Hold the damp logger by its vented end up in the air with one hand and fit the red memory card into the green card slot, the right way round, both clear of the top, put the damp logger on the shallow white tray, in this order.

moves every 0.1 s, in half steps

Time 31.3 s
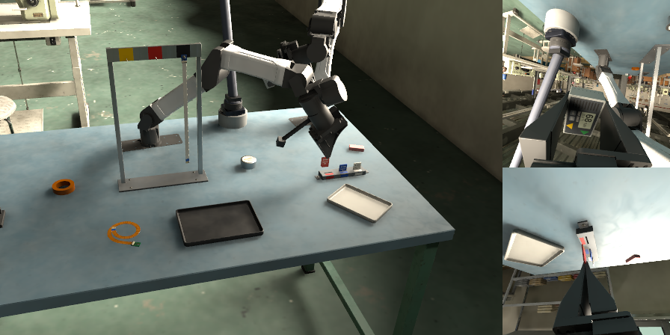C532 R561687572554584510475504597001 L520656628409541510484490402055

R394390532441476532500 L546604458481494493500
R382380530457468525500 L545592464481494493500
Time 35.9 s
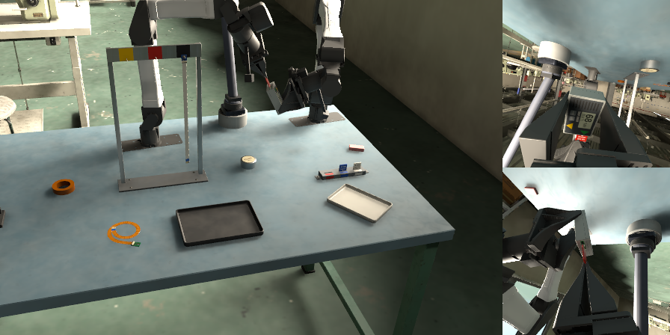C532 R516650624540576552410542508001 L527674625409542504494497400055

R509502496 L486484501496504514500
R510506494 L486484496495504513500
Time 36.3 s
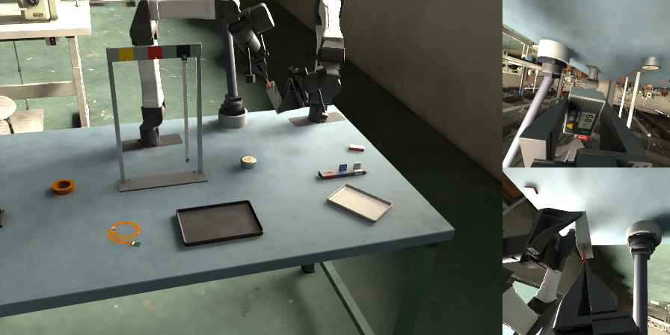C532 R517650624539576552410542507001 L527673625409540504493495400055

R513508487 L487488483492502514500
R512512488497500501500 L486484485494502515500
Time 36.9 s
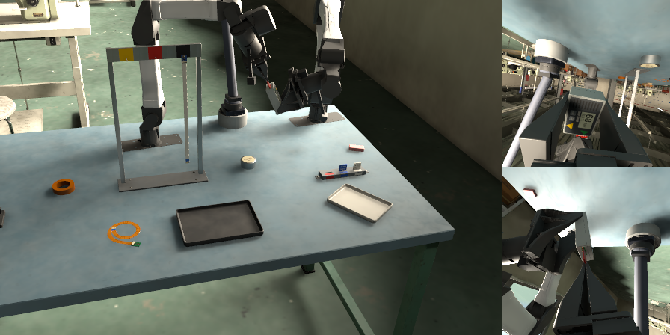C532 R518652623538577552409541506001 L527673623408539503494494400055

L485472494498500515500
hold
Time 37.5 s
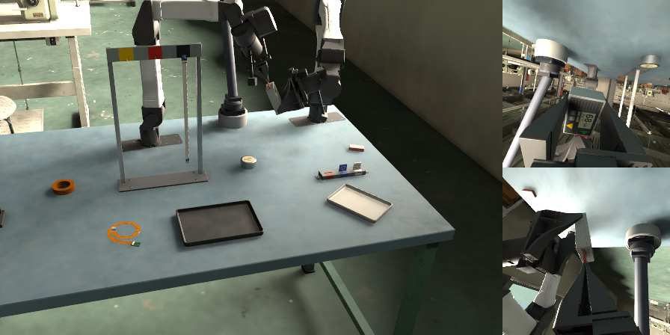C532 R518653623538577552409540506001 L527673623408539503494494400055

R519526492500506507500 L481462500499500521500
R516532489499508509500 L478454498499502525500
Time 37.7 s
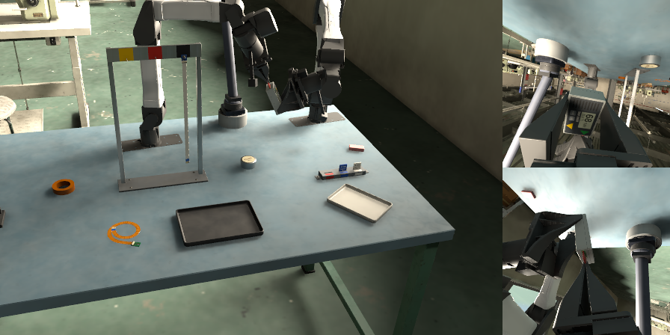C532 R518653623537577552408540507001 L527673623408539503494494400055

R514540485496508511500 L471440499495504532500
R511550481492508516500 L464424497491506542500
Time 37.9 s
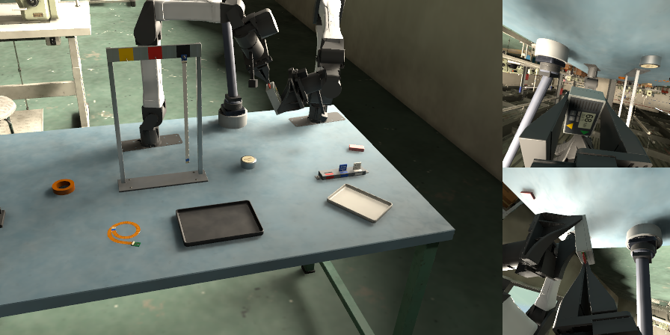C532 R519654623537577552408539508001 L527673623408539503494495400055

R507560476490508520500 L457406498489508549500
R503568472489510522500 L453392500485508556500
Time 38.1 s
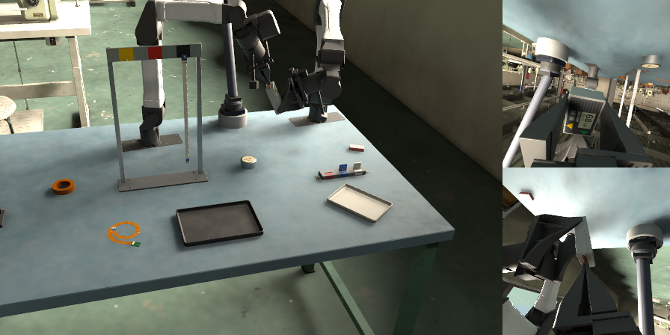C532 R519655623536578551408538508001 L526673623407538503495495400055

R500566472488510521500 L451388501
L452386502483510555500
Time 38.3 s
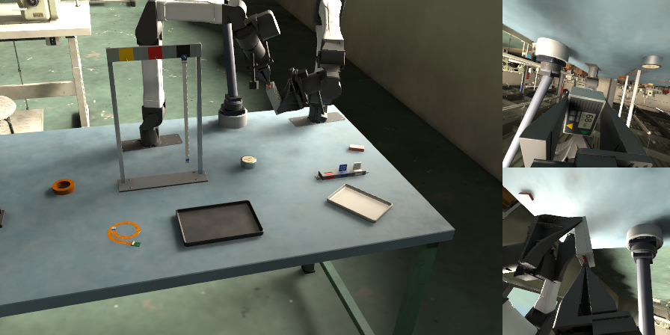C532 R519655623536578551408538508001 L526673623407537502495495400055

hold
R500564472488508521500 L452388506483512555500
hold
R499564471
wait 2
R499536486493506512500 L469430500488506535500
R499510497497502505500 L486468501492502516500
R501496503500502500500 L496488502497500505500
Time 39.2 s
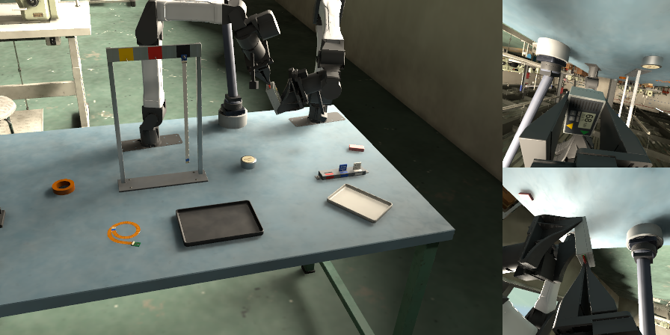C532 R519655623536578551408538508001 L526673623407538503495495400055

R500484507502500497500 L503504502499498497500
R501476505504500493500 L510514503501496491500
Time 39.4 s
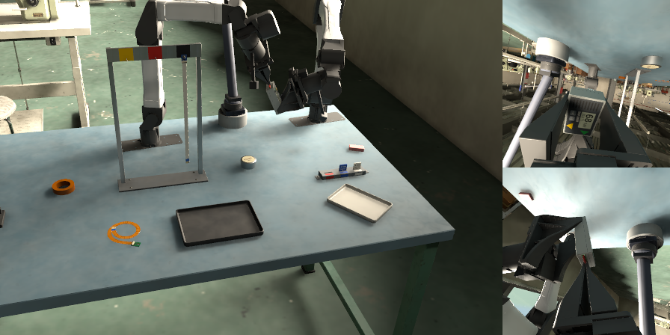C532 R519655624536577552408538508001 L527673623408538503495496400055

R500472504503500490500 L512522503503496488500
R500470504 L513522501
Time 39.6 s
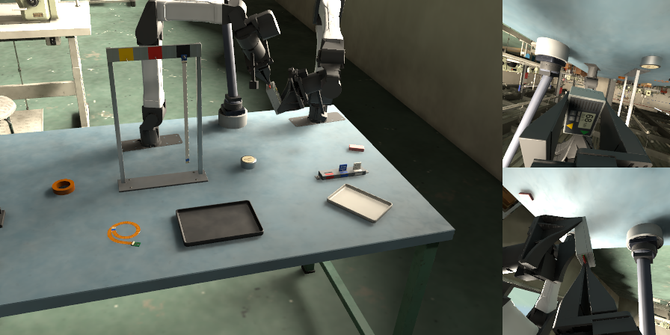C532 R519655624536577552408538508001 L527674624408538503495496400055

hold
hold
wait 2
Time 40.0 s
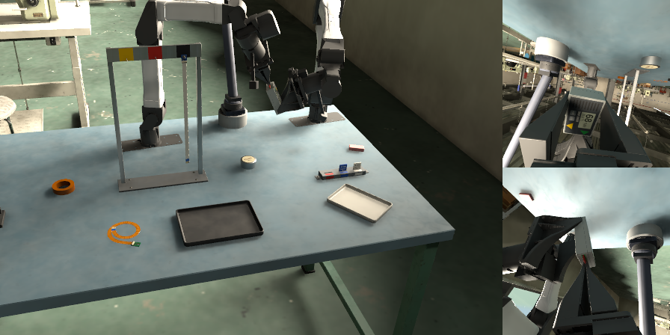C532 R519655624536577552408538508001 L527674624408539503495496400055

R501492498501502498500 L501508498501498498500
R502508492500506504522 L493496500501498505500
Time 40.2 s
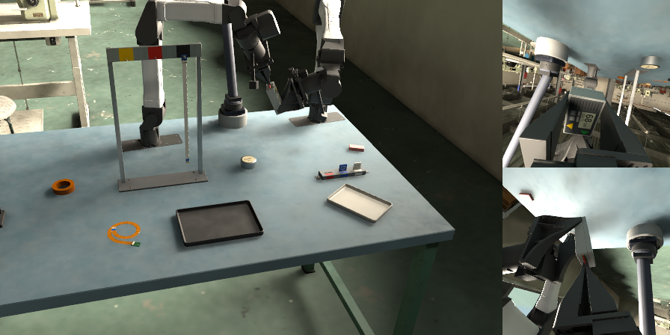C532 R519655623536577552408538508002 L527674624408539503495496400055

R501512491 L492494502502498508500
R494508494499504506500
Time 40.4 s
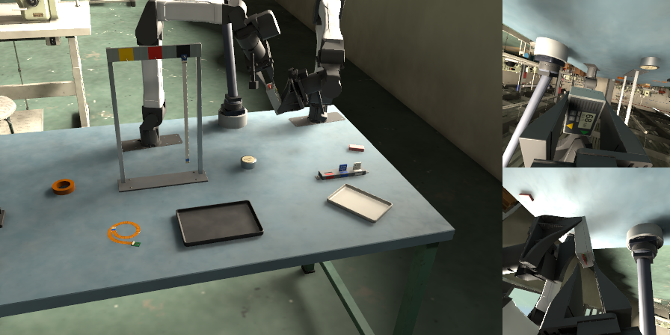C532 R519655623536577552408537509023 L527674624408538503496496400055

R481494496500502504500
R467474497501498505500
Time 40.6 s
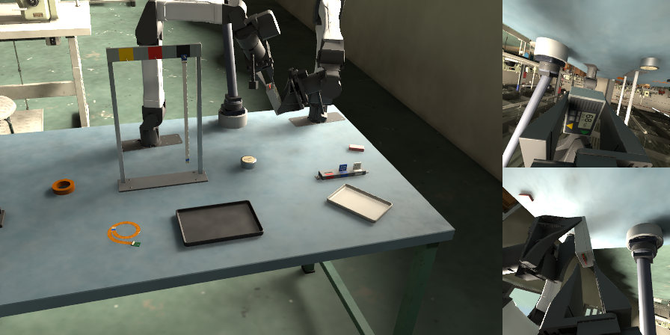C532 R519655623536578552407537509023 L527674624408538503496497400055

R454446496502498501500 L495494504503500507500
R448416494502496497500 L499496502508496502500
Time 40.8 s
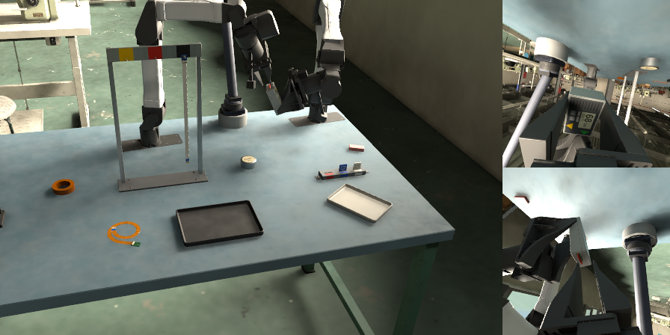C532 R516654623534579552406534509023 L527674624408538503496497400055

R456402492502498489500 L510500492521490492500
R462408494503498488500 L521502480536480479500
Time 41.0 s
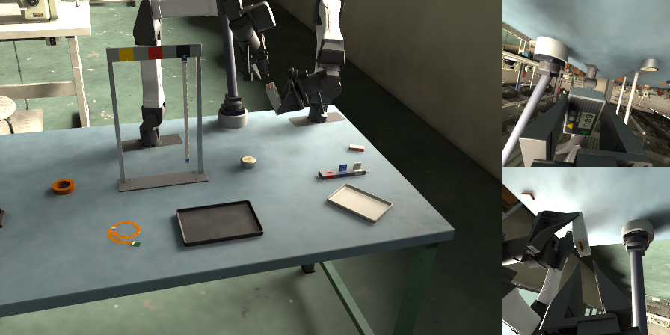C532 R514646622537577552408538509023 L527674624408539503497500400055

R471432494503498490500 L536504459550470467500
R480458495503500495500 L549502441557462459500
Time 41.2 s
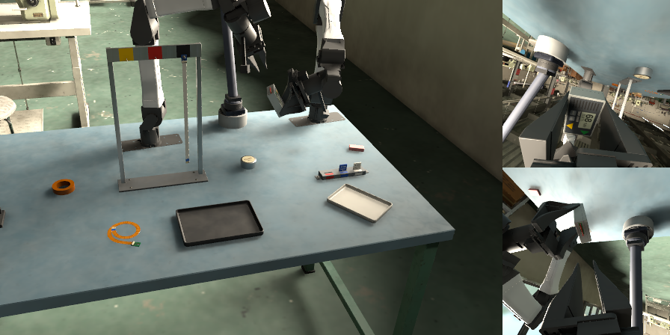C532 R513642621539576552409540509023 L529674621411545502502510401055

L555504431562456455500
L556508429562450455500
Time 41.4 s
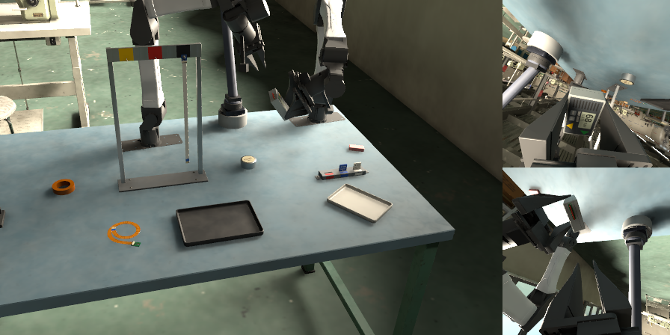C532 R512641621539576552409540509023 L532674615415553501513522403055

L554512432562448455500
L552512433561446457500
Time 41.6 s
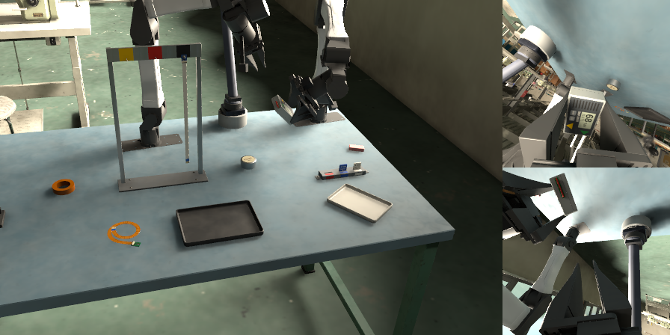C532 R512641621539576552409540509023 L536675610421561499525532409055

L550512432560442459500
L549514429557440459500
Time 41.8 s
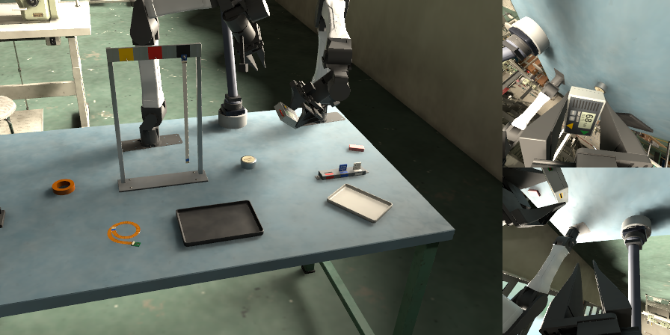C532 R512641621538576552409540509023 L539676605426568498538540417055

L550516432555438458500
L549518434552436459500
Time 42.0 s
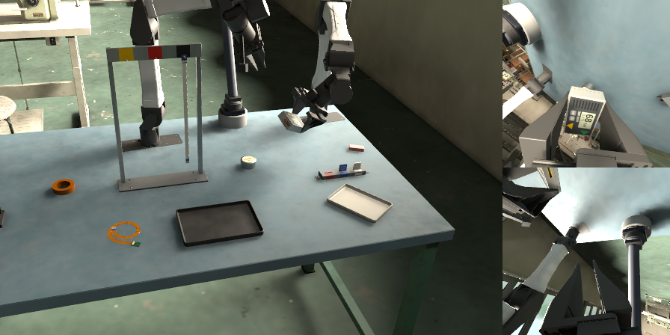C532 R512641621538576552409540509023 L541677599433574498552545427055

L548518435550434460500
L550516436547430460500
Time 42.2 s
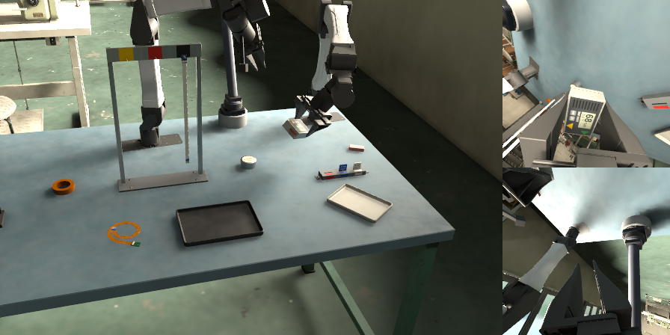C532 R512641621538576552409540509023 L544679594440580497565547440055

L549516434544428461500
L551516430540426461500
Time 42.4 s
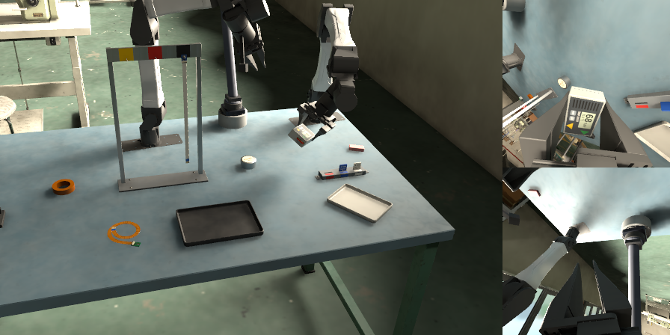C532 R512641621538576552409540509023 L547680589447585496576545454055

L550516428537424462500
L550516428533422461500
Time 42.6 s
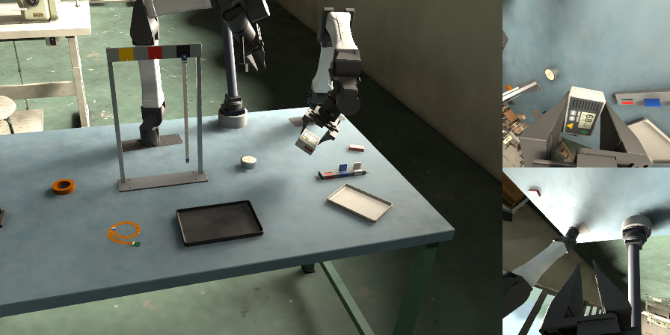C532 R512641621538576552409540509023 L550681583455589495586542470055

L550516428530420462500
L550514428525420462500
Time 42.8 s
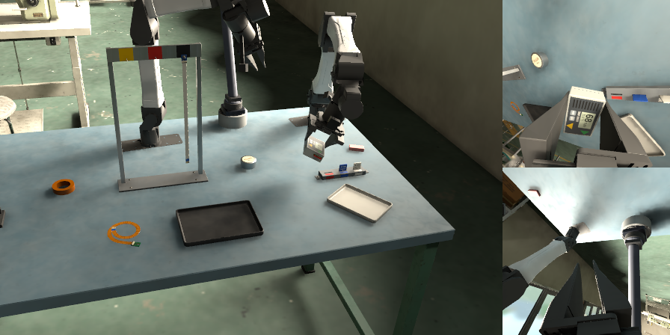C532 R512641621539576552409540509023 L553682578463593493593536487055

R497484501500498496500 L552514429523418462500
L554514430519418465500
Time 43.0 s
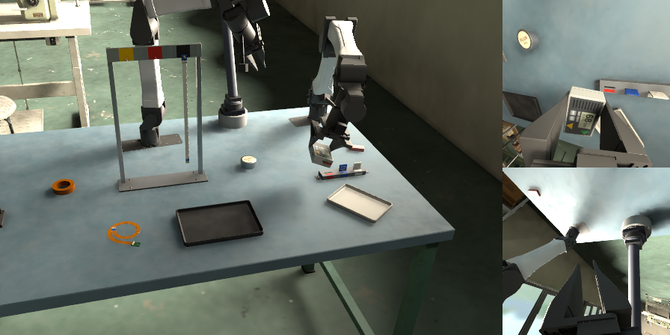C532 R512641621539576552409540509023 L556683572472596491596528504055

L555516428516416465500
L555518428512416465500
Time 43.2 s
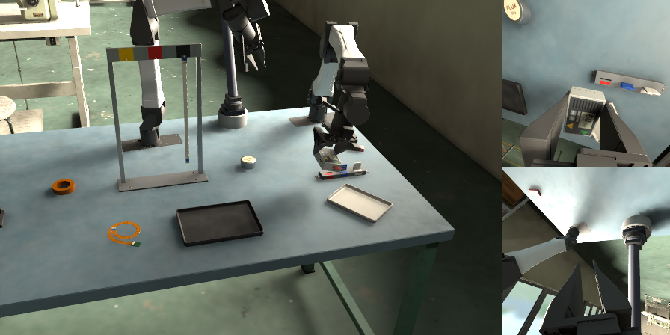C532 R512641621539576552409540509023 L559683566481598489595521521055

L555524428508414467500
L555528428505414468500
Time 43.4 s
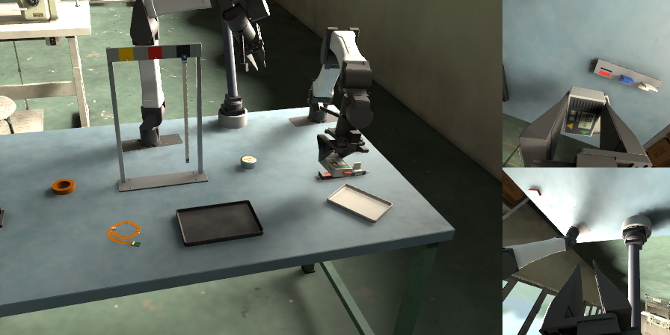C532 R512641621539576552409540509023 L562685561490599487591515538055

L554534430502416469500
L555538428499418471500
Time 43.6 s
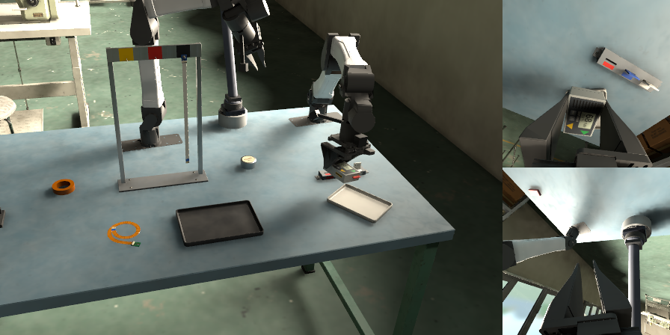C532 R512641621539576552409540509023 L565687555498599486584509553055

L552540433497426475500
L547538442496436479500
